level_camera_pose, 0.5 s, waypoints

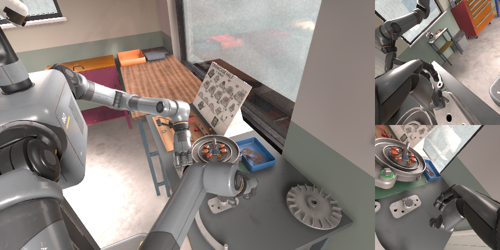R 115 568 388, 1 100 -3, 70 1 71, 30, tips 17 24 123, 26 70 125, 6 70 124, -13 41 66. L -67 591 562, 4 98 -17, -9 17 98, 12, tips 18 -26 107, 26 -65 109, 6 -44 75, -13 -40 67. Base. Camera 702, -5 58 82, 100 8 0
R529642347501600497570501571030t500500500i500500500m500500500r500500500 L483648390504598483491517598012t500500500i500500500m500500500r500500500 B500500500

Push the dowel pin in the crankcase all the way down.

R529642347500600497571502571030 L484653391503598482491518598017t496505501i500501500m500500499
